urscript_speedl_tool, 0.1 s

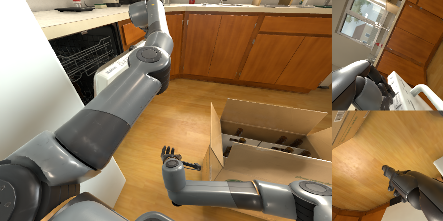R 34 542 360, 8 3 100, -23 97 -1, 0, tips 67 95 79, 27 81 105, 6 85 111, -16 79 106. L -92 174 796, -26 80 54, -44 40 -81, 0, tips 24 -42 81, 23 -46 123, 6 -44 75, -13 -40 67. Base. Head 24 42. Camera 995, 0 67 74, 100 0 0

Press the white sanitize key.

speedl(in_tool([0.000, 0.000, 0.000, 0.00, 0.00, 0.00]), a=5) # right
rq_move(255) # right
set_thumb([0.000, 0.000, 0.000]) # right
set_index([0.000, 0.000, 0.000]) # right
set_middle([0.000, 0.000, 0.000]) # right
set_ring([0.000, 0.000, 0.000]) # right
speedl(in_tool([0.000, 0.000, 0.000, 0.00, 0.00, 0.00]), a=5) # left
rq_move(255) # left
set_thumb([0.000, 0.000, 0.000]) # left
set_index([0.000, 0.000, 0.000]) # left
set_middle([0.000, 0.000, 0.000]) # left
set_ring([0.000, 0.000, 0.000]) # left
set_base([0.000, 0.000, 0.00])
set_head([0.00, 0.00])
